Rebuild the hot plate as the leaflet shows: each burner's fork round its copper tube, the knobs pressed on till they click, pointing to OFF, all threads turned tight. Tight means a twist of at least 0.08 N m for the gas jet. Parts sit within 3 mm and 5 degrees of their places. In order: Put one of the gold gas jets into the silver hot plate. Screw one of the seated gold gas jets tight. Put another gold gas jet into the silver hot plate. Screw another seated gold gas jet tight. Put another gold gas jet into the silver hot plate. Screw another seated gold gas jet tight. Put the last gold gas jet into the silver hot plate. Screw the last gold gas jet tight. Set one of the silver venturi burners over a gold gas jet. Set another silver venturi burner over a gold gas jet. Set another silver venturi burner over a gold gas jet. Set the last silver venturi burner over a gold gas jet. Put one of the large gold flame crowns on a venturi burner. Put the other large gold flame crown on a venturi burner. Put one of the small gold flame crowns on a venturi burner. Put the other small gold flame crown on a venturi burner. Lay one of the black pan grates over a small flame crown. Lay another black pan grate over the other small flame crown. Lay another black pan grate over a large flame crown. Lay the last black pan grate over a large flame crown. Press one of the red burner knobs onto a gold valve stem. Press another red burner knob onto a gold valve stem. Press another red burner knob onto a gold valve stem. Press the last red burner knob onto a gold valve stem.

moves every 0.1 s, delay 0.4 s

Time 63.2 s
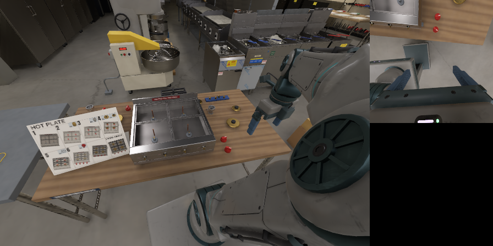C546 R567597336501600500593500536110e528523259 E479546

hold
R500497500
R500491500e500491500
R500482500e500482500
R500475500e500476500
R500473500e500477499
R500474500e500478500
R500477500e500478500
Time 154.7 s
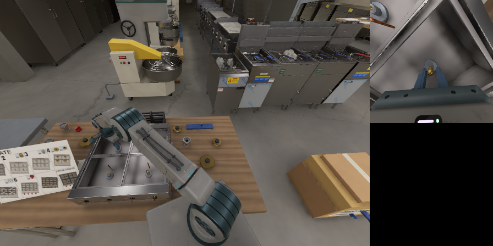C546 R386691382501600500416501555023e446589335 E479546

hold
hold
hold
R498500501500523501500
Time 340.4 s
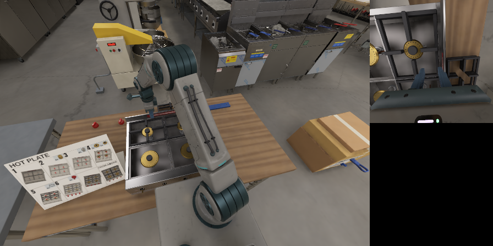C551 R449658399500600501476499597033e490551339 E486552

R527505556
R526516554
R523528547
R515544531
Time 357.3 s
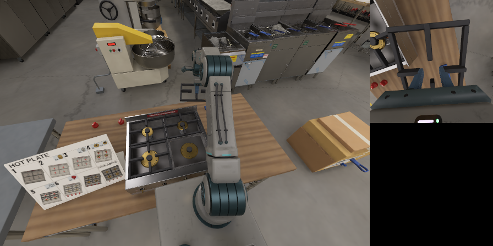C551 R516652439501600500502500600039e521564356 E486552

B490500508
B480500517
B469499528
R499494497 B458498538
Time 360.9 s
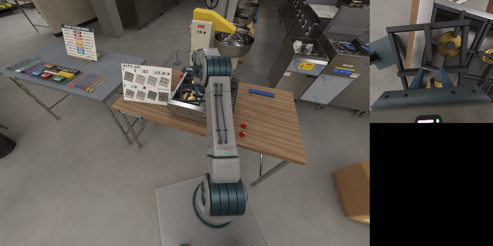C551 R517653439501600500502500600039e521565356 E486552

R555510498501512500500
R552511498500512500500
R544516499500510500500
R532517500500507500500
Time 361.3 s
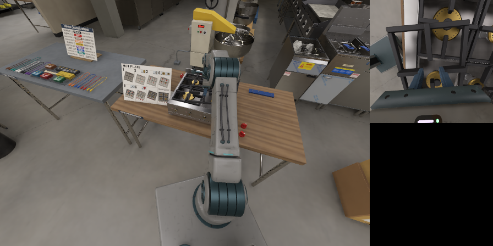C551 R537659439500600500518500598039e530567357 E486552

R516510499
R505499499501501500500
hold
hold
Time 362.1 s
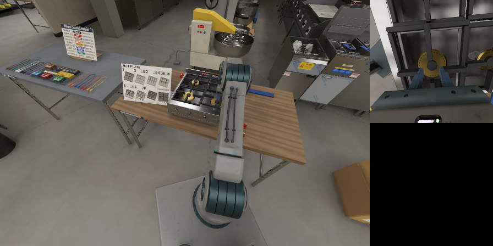C551 R556668439500600501533499594039e539573359 E486552

hold
R501501499495500498500
R502506500491500496500
R501508501492500496500
R499505503
R498500503501500500500
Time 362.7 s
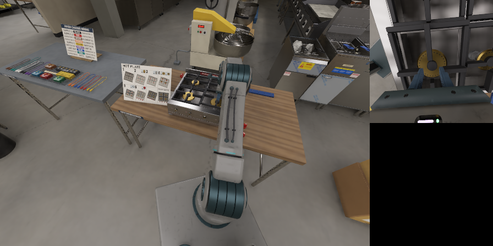C551 R556668439500600500533500594039e539575360 E486552

R498499503502500501500
R498501503504500501500
R498502501505500501500
R499504500504500501500
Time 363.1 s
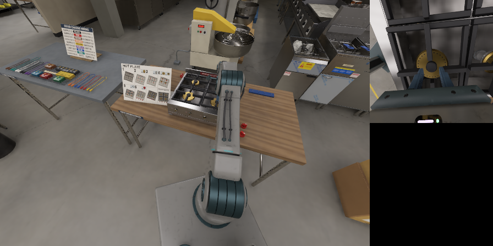C551 R557672440504600492533506594039e538582363 E486552

R500504499
hold
hold
hold
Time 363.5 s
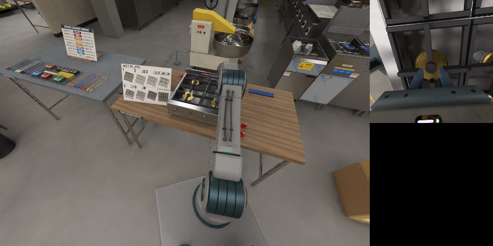C551 R557674440503600497533502594039e539579362 E486552

hold
R499500500499500500494
hold
hold
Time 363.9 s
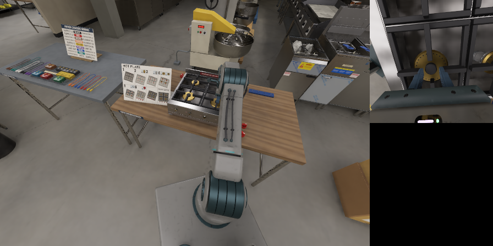C551 R557674440502600499533500594039e539578362 E486552

hold
hold
R500494499
R499485499
R499472500
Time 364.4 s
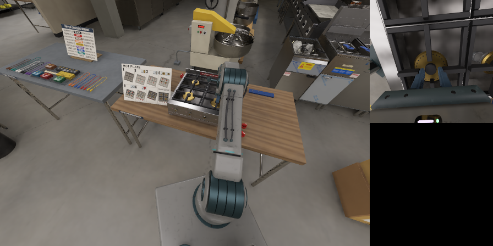C551 R557674440502600499533501594033e539579362 E486552

R499463500
R499468500
R500484499
hold
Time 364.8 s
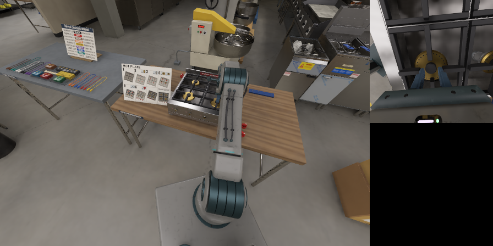C551 R557670440502600498533501594033e539576361 E486552

R500501501
hold
R502500498500504500500
R511500493500516501500
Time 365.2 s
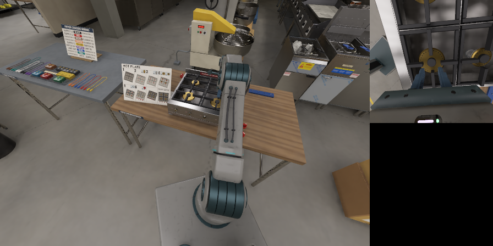C551 R556660440502600498533501594033e538572359 E486552

R520499489500528503497
R525499486500535504500
R525499486500536504500
R523500486500536503500
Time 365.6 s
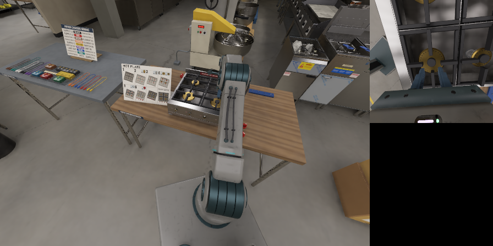C551 R557661439502600498537501593033e539572359 E486552

R524500486499536503500
R524500486498535504500
R525499486498535504500
R524499486498535504497
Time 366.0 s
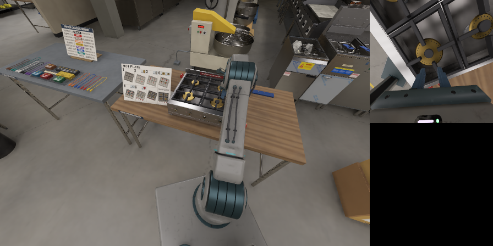C551 R565661435497600499571503571030e542569357 E486552

R523499486497536504500e506499497
R524501486496535504500
R524501487496535504500
R524501487496535504500
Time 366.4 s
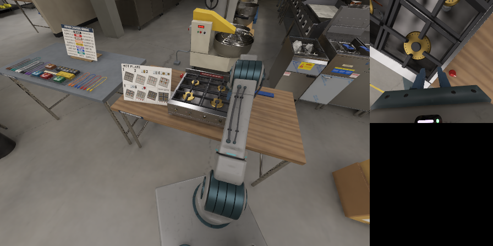C551 R576660428491600500597508522029e547567354 E486552

R523501486496535505500
R524502486495535505497
R524503486494535505500
R523504487494535505500
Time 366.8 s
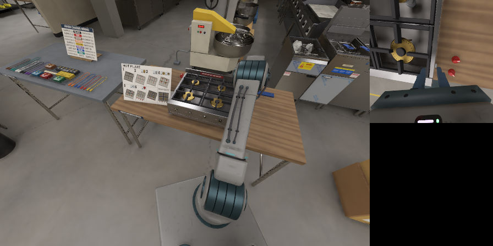C551 R585660422486599501595513472027e551567353 E486552

R522506487494535505500
R522508487493534505500
R522512487492534505500
R521517489492534505500
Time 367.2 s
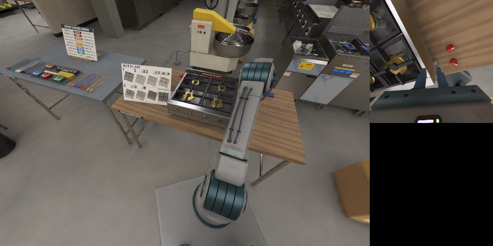C551 R595661417481598503569515430024e556569352 E486552

R518525490492533505500
R512540493493530505500
R506553496493526504500
R503556498495519503500
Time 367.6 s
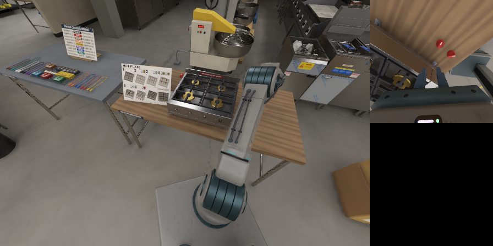C551 R603665412476597504528511404024e561574352 E486552

R501547500497511502500
R500527500499505501500
hold
hold
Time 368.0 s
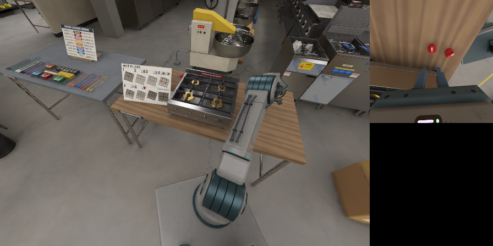C551 R608682409471596505487501401024e566586355 E486552

hold
R499510500500497499500
R498521500501495499500
R498526499501495499500
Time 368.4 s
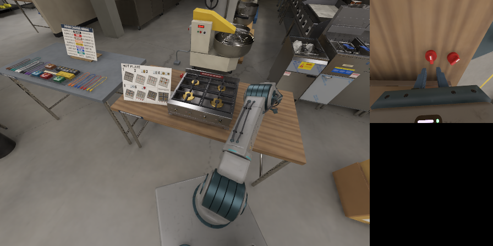C551 R608692409470595505480499402024e568591356 E486552

R500523500501497500500
R500520500500498500500
R500518500
R500513500
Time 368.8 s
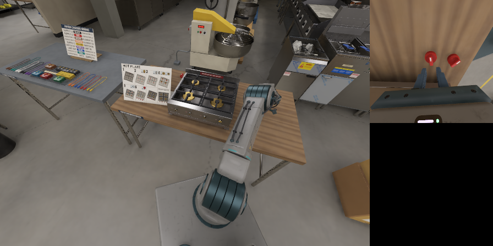C551 R608696409471596504484500401024e568594357 E486552

R500509500
R500504500
hold
hold
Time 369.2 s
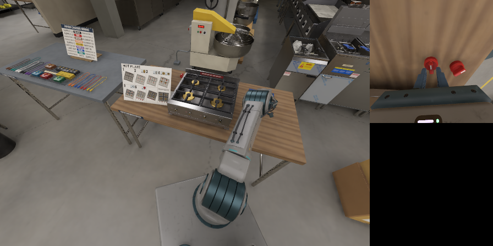C551 R608705409471596504487500401024e570601357 E486552

hold
R499500500500500500476
hold
hold
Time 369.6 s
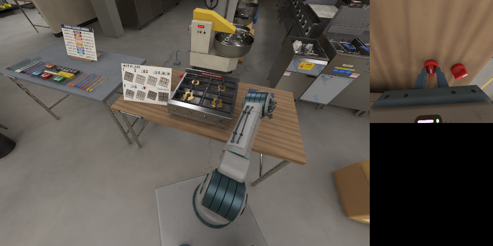C551 R608707409471596504487500401024e570602357 E486552

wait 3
R501477500501499499500e491481501
R501454500502499498500e488462499
R500435501503498496500
R497435499503497495500
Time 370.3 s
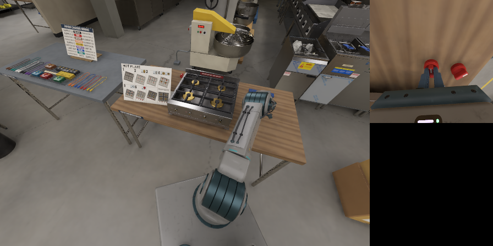C551 R607707409471596504487500401011e570602357 E486552

R488436499505495492500
R475442497507493488500
R459453496509491484500
R448466494510489481500
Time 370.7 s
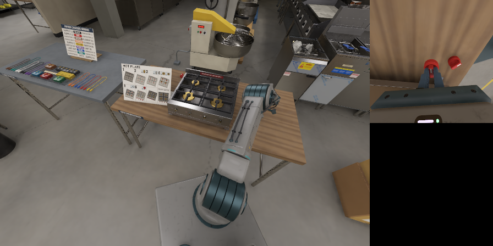C551 R608688409475597507489504401011e564584356 E486552

R440478493510487479500
R437484493511486479500
R436489493511486478500
R436493493510486478500
